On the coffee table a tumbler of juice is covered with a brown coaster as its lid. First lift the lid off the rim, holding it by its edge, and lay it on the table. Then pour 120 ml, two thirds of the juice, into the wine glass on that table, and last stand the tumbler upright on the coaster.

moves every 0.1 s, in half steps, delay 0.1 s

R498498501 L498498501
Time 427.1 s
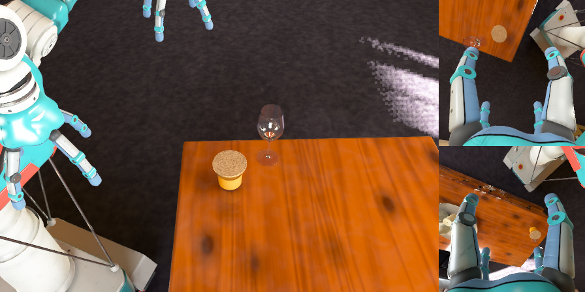C549 R435601333499600499540501592126t500427623i572500623m500572623r428500623e407561268 L474594424501600500461500408126t500573623i573500623m500427623r427500623e435566480

L500504500
L502516499500502500500
L507536496500504500500
L513560497500504500500
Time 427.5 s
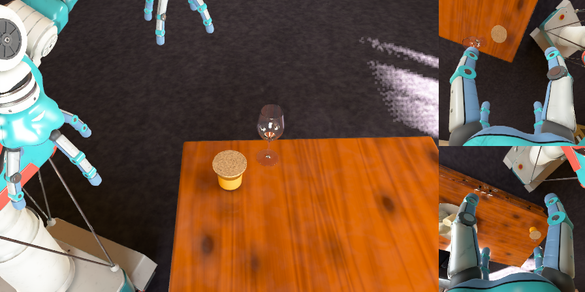C549 R435601334499600500540501592126t500427623i572500623m500572623r428500623e407561268 L475597424500600500460500408126t500573623i573500623m500427623r427500623e435566480

L517578496500506500500
L522590495500508500500
L523596494500508500500
L523596494499508498500
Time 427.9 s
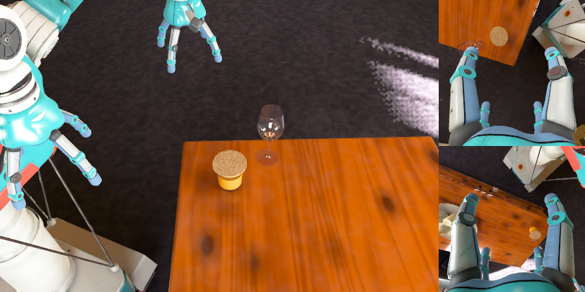C549 R435601334499600500540501592126t500427623i572500623m500572623r428500623e407561268 L479615422500600500456500410126t500573623i573500623m500427623r427500623e437569481

L522596495499508498500
L522596495500508500500
L523596494500506500500
L523596494499506498500
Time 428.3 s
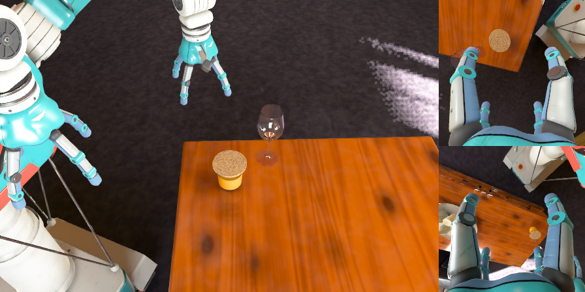C549 R435601334499600499540501592126t500427623i572500623m500572623r428500623e407561268 L485637421499600500450500413126t500573623i573500623m500427623r427500623e441571479

L522596495500508497500
L522596495502508499500
L523596494500508500500
L525594495499508498500
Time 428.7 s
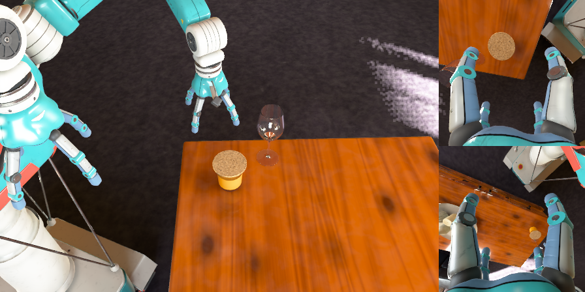C549 R435601334499600500540501592126t500427623i572500623m500572623r428500623e407561268 L490659419500600501446500416126t500573623i573500623m500427623r427500623e449573473

L525594495499508498500
L525594495500508500500e546546462
L525590495500508500500
L520580496500506497500
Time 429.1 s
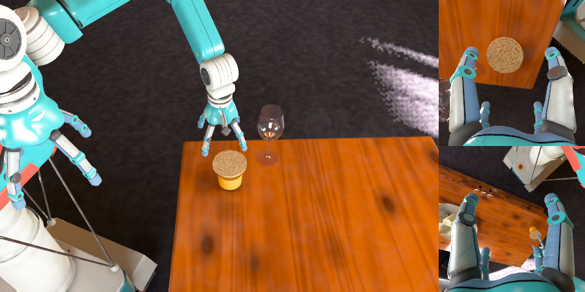C549 R435601334499600500540501592126t500427623i572500623m500572623r428500623e407561268 L495680418499600500441500419126t500573623i573500623m500427623r427500623e459580464

L515560496500504497500
L510538497
L504518499500502500500
L500504500
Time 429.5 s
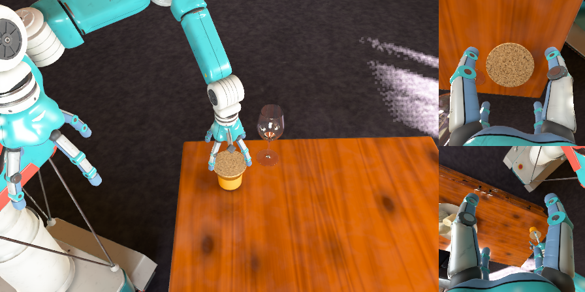C549 R435601334499600500540501592126t500427623i572500623m500572623r428500623e407561268 L499693417500600500439500421126t500573623i573500623m500427623r427500623e465588458

hold
L500496500
hold
L502500496499500498500
L504504489497500500500
L504518489497500500500
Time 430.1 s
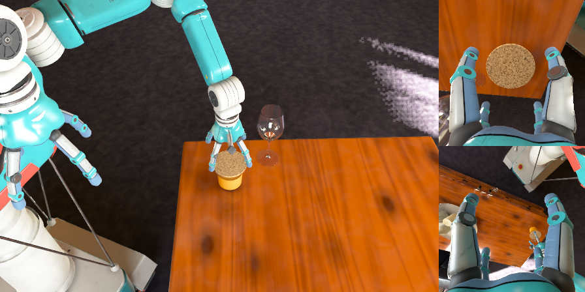C549 R435601334499600499540501592126t500427623i572500623m500572623r428500623e407561268 L499693416500600500438500421126t500573623i573500623m500427623r427500623e466589457

L502536493
L500540497
L500532500
L500516500
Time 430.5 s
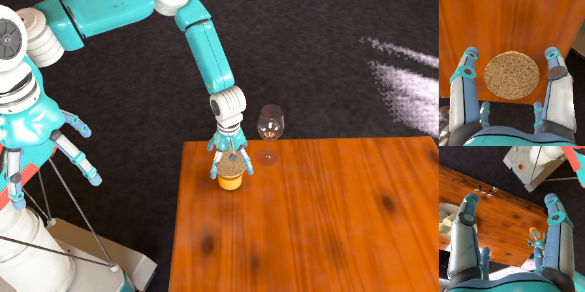C549 R435602334499600500540501592126t500427623i572500623m500572623r428500623e407561268 L500700414500600499439499421126t500573623i573500623m500427623r427500623e468594454

L498504501
hold
hold
hold
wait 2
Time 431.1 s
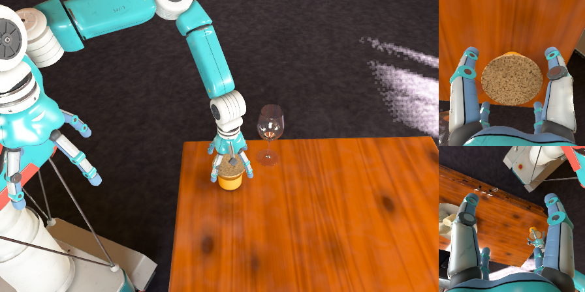C549 R435601334499600500540501592126t500427623i572500623m500572623r428500623e407561268 L500703414500600499439499421126t500573623i573500623m500427623r427500623e468595454

L499494498
hold
L498496501
hold
hold
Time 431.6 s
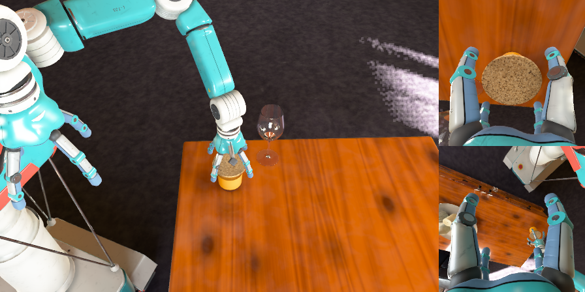C549 R435601334499600500540501592126t500427623i572500623m500572623r428500623e407561268 L500702414500600499439499421126t500573623i573500623m500427623r427500623e468595454

L500498500t500495500i495500500m500505500r505500500
L500500500t500488500i488500500m500512500r512500500
Lt500488500i488500500m500512500r512500500
Lt500491500i489500500m500511500r511500500
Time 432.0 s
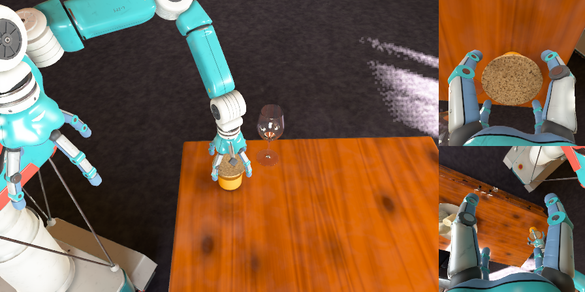C549 R435602334499600500540501592126t500427623i572500623m500572623r428500623e407561268 L500703414500600499439499421115t500564624i564500624m500436624r436500624e468595454

Lt500494500i490500500m500510500r510500500
Lt500495500i496500500m500504500r504500500
Lt500495500i496500500m500504500r504500500
Lt500502500i498500500m500502500r502500500
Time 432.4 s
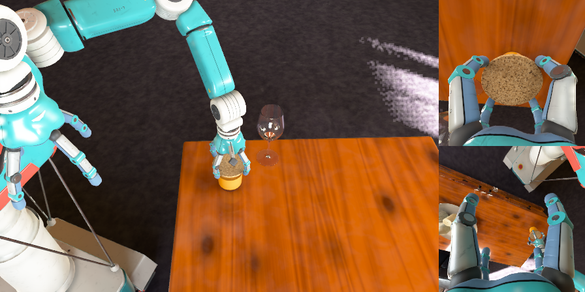C549 R435601334499600500540501592126t500427623i572500623m500572623r428500623e407561268 L500703414500600499439499421098t500556624i556500623m500445623r444500623e468596454

Lt500502500i491500500m500509500r509500500
Lt500497501i486500500m500514500r514500500
Lt500494501i485500500m500515500r515500500
Lm500513500
Lr515500500
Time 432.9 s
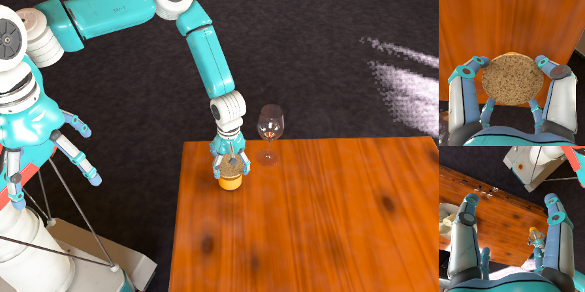C549 R435601334499600500540501592126t500427623i572500623m500572623r428500623e407561268 L500703414500600499439499421095t500556624i554500623m500448623r446500623e468596454

hold
L498496501
L499486498
L501474494
L505466475
L509466454e511484473
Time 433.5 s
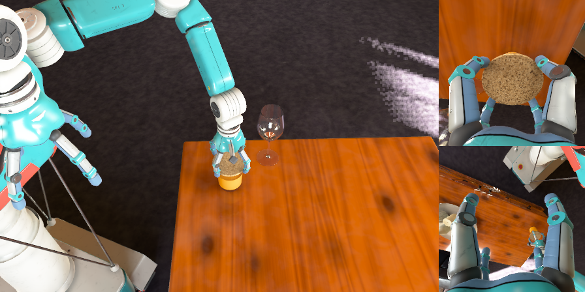C549 R435601334499600499540501592126t500427623i572500623m500572623r428500623e407561268 L500699413500600499439499421095t500556624i554500623m500448623r446500623e468594454

L515480428
L519502414
L521524410
L519538414
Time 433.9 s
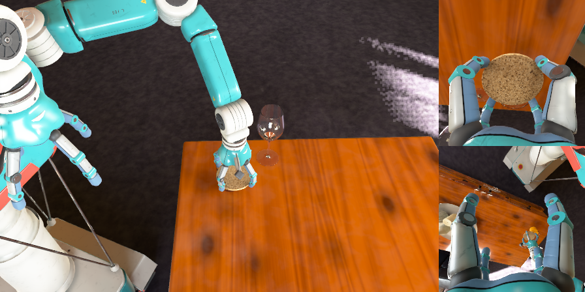C549 R435602334499600499540501592126t500427623i572500623m500572623r428500623e407561268 L503698397499600499439499421095t500556624i554500623m500448623r446500623e472594444

L516554422
L513566434
L510572453499502498500
L506570469
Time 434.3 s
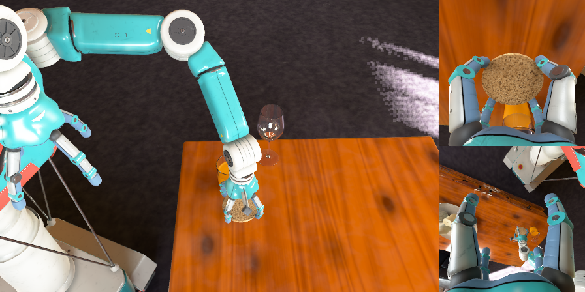C549 R435602334499600499540501592126t500427623i572500623m500572623r428500623e407561268 L506711381499600499439498421095t500556624i554500623m500448623r446500623e476607428

L503558485
L502540493
L500524497
L498514501
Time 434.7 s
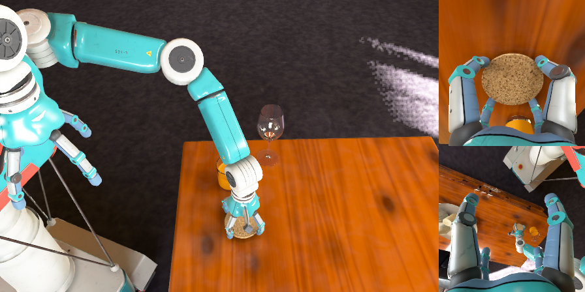C549 R435601334499600499540501592126t500427623i572500623m500572623r428500623e407561268 L507723378499600498438498421095t500556624i554500623m500448623r446500623e474619420

L498506501
Lt500496500
hold
hold
Lt500498500i493500500m500506500r507500500
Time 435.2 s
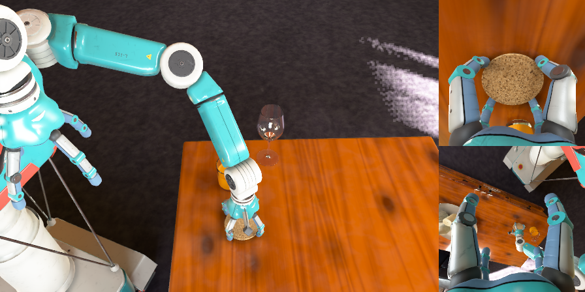C549 R435601334499600500540501592126t500427623i572500623m500572623r428500623e407561268 L507725378499600498438498421096t500557624i554500623m500447623r446500623e474621420

Lt500500501i500500501m500500501r500500501
Lt500501500i502500500m500498500r499500500
Lt500503500i503500500m500498500r498500500
Lt500504500i503500500m500497500r497500500
Lt500506500i506500500m500492500r494500500
Lt500503500r494500500
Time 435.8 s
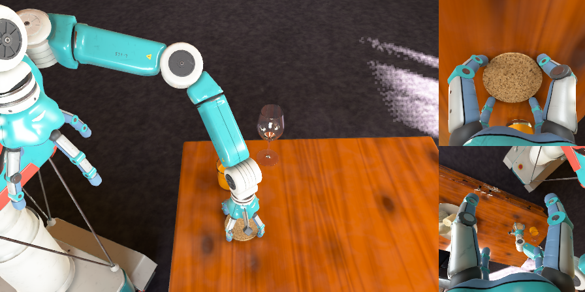C549 R435602334499600500540501592126t500427623i572500623m500572623r428500623e407561268 L507725378499600498438498421103t500561624i558500624m500444624r443500624e474621420

Lt500501499
hold
hold
L500490500
L498480501
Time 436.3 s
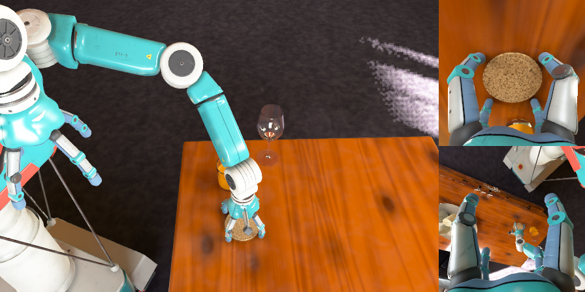C549 R435602334499600500540501592126t500427623i572500623m500572623r428500623e407561268 L507725378499600498438498421111t500563623i562500624m500438624r438500624e474621420

L498460504e509462508
L495438509
L489424522
L484420540
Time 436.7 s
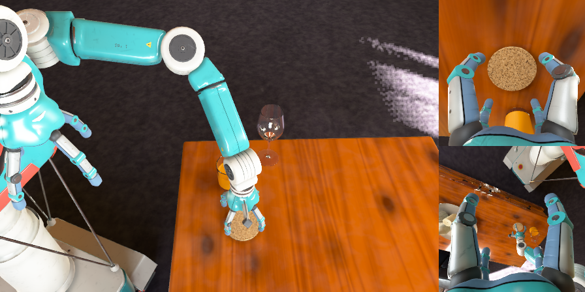C549 R435602333499600500540501592126t500427623i572500623m500572623r428500623e407561268 L506715379500600498438498421111t500563623i562500624m500438624r438500624e475613422

L481426555
L478436568
L477450579
L478464583
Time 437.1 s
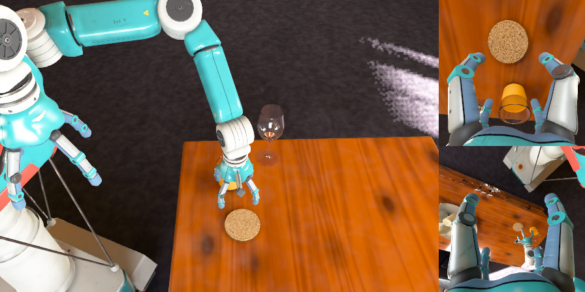C549 R435602334499600500540501592126t500427623i572500623m500572623r428500623e407561268 L503700392500600498438499422111t500563623i562500624m500438624r438500624e474598436

L482474585
L487484584
L491492567
L493498545
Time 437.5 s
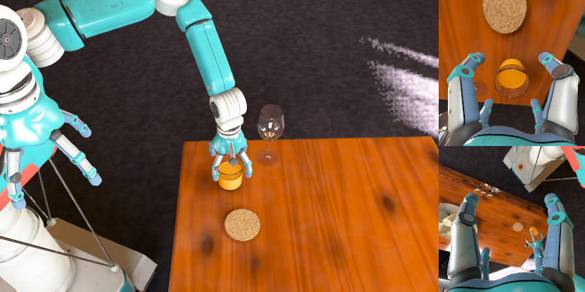C549 R435601334499600500540501592126t500427623i572500623m500572623r428500623e407561268 L500696410500600498438499422111t500563623i562500624m500438624r438500624e469592452

L496498524
L499498511
L500496503
hold
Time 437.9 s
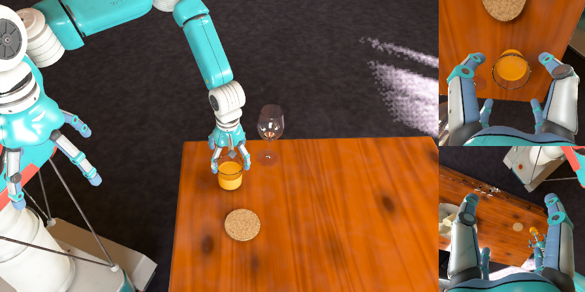C549 R435601334499600500540501592126t500427623i572500623m500572623r428500623e407561268 L499696415500600498438499422111t500563623i562500624m500438624r438500624e466591457

hold
L500506500t500495500i496500500m500503500r504500500e505502491
L500520500e508508485
L500536500m500503500
L500550500i497500500m500503500r503500500
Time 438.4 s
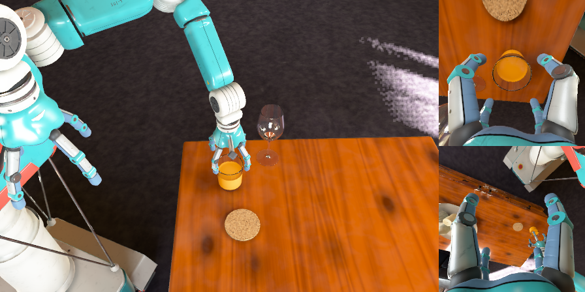C549 R435601334499600500540501592126t500427623i572500623m500572623r428500623e407560268 L499698415500600498438499422106t500559623i559500623m500440624r440500624e467592455

L500556500t500491501i485500501m500515501r515500501
L500554500t500499500i495500500m500504500r505500500
L500540500502500499500t500490501i484500500m500516500r516500500
L498526501t500504499i507500499m500494499r493500499
